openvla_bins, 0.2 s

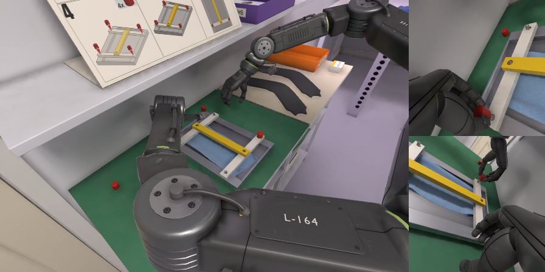R 114 -126 757, 5 72 69, -92 31 -25, 36, tips 13 15 104, 18 64 105, 3 63 105, -11 64 102, -23 66 92. L -90 0 671, 5 72 69, 30 65 -70, 13, tips 13 -26 104, 18 -51 105, 4 -51 106, -11 -46 102, -24 -48 92. Base. Camera 522, -6 -72 -69

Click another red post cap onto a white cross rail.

128 128 128 128 128 128 113 128 128 128 128 128 128 128 128 128 128 128 128 128 128 128 128 128 128 128 128 128 0 127 131 129 128 127 128 128 129 128 128 128 128 128 128 128 128 128 128
